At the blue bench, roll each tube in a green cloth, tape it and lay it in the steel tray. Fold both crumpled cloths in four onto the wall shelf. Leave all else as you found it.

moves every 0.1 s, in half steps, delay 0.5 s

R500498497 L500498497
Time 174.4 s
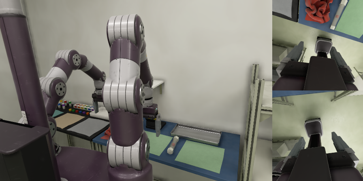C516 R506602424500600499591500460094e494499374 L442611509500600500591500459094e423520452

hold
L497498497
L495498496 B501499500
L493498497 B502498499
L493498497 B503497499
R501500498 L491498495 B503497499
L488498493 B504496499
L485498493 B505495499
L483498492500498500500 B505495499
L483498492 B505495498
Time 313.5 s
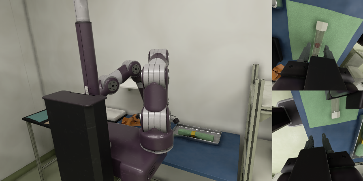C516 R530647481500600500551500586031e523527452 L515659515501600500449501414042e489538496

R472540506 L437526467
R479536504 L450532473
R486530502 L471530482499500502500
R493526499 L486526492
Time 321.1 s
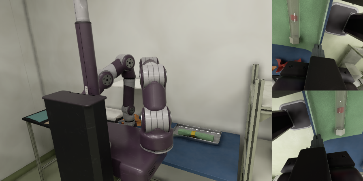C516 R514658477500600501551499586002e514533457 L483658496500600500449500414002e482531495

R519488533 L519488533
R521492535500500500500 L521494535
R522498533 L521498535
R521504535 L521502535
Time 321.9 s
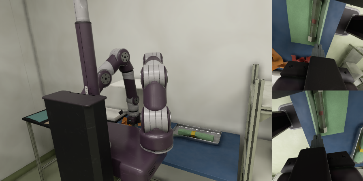C516 R521649490500600500551500586002e518529457 L490649508500600500449500414002e476524495

R511532519 L511532519
R505526509 L504528508
R500518497 L500518500
R498508493 L497508495
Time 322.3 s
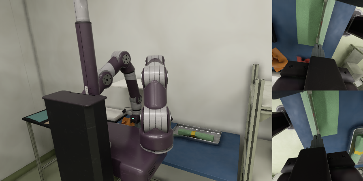C516 R526651498500600499551501586002e521533462 L495651516500600500449500414002e478528498

hold
L500498497
hold
hold
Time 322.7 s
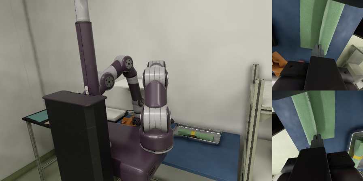C516 R528658502500600499551501586002e523540466 L497658520500600500449500414002e480535502

hold
hold
R500496500500500500521 L500496500500500500521
R500494500500500500538 L500492500500500500538
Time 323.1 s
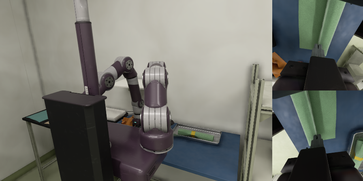C516 R528659501500600500551500586002e523541466 L497659520500600501449501414002e480535502

R500492500 L500490500
R500492500 L500492500
R500494500
hold
hold
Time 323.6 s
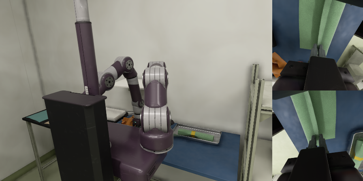C516 R528658501500600500551500586029e523540466 L497659520500600500449501414023e480535502

hold
R503484505500500500497 L503484505500500500497
R509474515500500500492 L509474515500500500492
R517482529 L519482531
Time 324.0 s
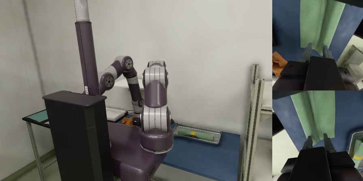C516 R528657502500600500551500586040e523540466 L497657520500600500449501414040e480534502

R526502541 L526500541
R527522543 L525522543
R521534535 L521534535
R512538520 L514538521
R504532508501500498497 L505532507501500498497
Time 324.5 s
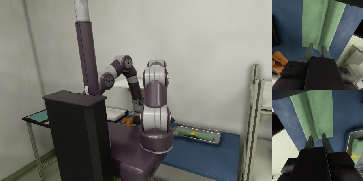C516 R529655503500600500551500586032e523538466 L498655522500600500449500414032e479533502

R500518500 L500518500
hold
R500500497
L500500497
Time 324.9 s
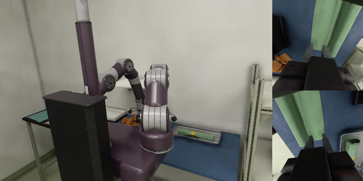C516 R534659512500600499551501586032e526545470 L503659531500600500449500414032e481539506

hold
hold
hold
R498506499 L498506499
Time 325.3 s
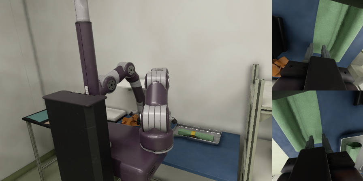C516 R535663513500600499551501586029e527550472 L504663532500600500449500414029e482543507

R500514500 L498514499
R500518500 L498518499
R502516501 L500516500
R501510498 L501510498
R500502497 L500502497
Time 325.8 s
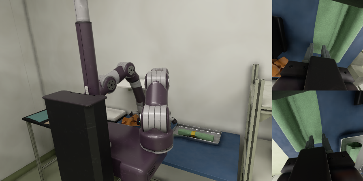C516 R535663513500600499551500586029e527550472 L504663532501600500449501414029e482544507

hold
R498498499
hold
hold
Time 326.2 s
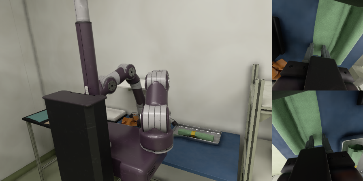C516 R535667513500600499551501586029e527553473 L504668532500600500449500414029e483547508

hold
R498502499 L498502499
R498504499 L498504499
R500504497 L500504500
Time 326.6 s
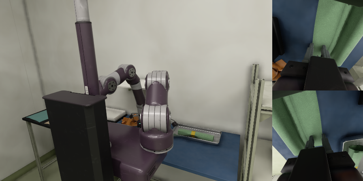C516 R535668513500600499551501586029e527553473 L504668532501600500449501414029e483547508

R500504497 L501504498
R500504497 L500504497
R500504500500500500493 L500504497500500500493
hold
R500506497
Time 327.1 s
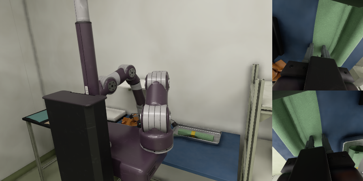C516 R535668513500600499551501586029e527554474 L504668532501600500449500414029e483548509

R500504497
R500504497500500500495 L498504499500500500495
hold
hold
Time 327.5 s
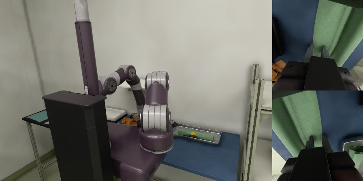C516 R535669514500600500551500586022e527554474 L504668532501600500449501414022e483548509

hold
R500504497500500500495 L498504499500500500495
hold
hold
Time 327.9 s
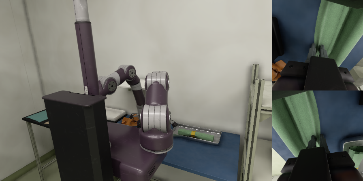C516 R535669514500600500551500586017e527554474 L504668532501600500449501414018e483548509

hold
R498504496499500502496 L500502497500500500496
hold
R500504497500500500500 L498504499
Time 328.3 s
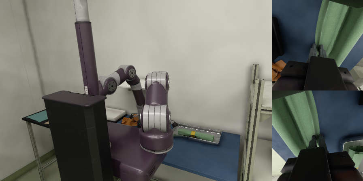C516 R535669514500600500551500586012e527554474 L504668532501600501449501414013e483548509

hold
R498504496500500500495 L500504497500500500495
hold
hold
R500506497
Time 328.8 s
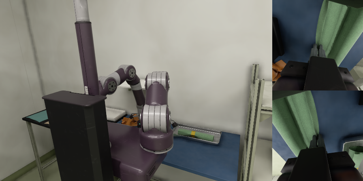C516 R535669514500600500551500586007e527554474 L504668532501600501449501414008e483548509

hold
R500504497 L498502499
hold
hold
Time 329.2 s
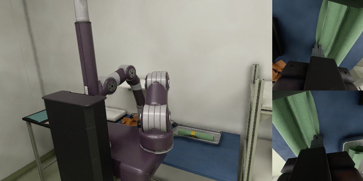C516 R535669514500600500551500586002e527554474 L504668532501600501449501414002e483548509

R498498496 L498498496499500502500
R498494496 L498494496
R498490496 L500490497
R498486493 L498488496
R498490496500498500500 L498490496
hold
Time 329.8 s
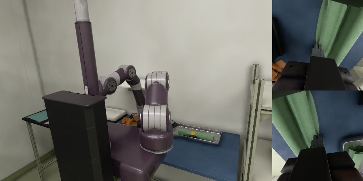C516 R535669514500600500551500586002e527554474 L504668532501600501449501414002e483548509

hold
R500498497
R500498497
hold
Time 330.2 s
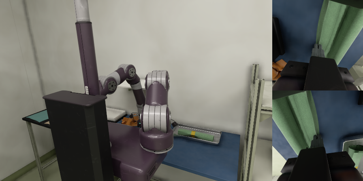C516 R535667513500600500551500586002e527552473 L504667531500600500449500414002e483546508

R498490496 L498490496
R497480495 L497482495
R493472489 L495474491
R493468484 L491468485499500502500
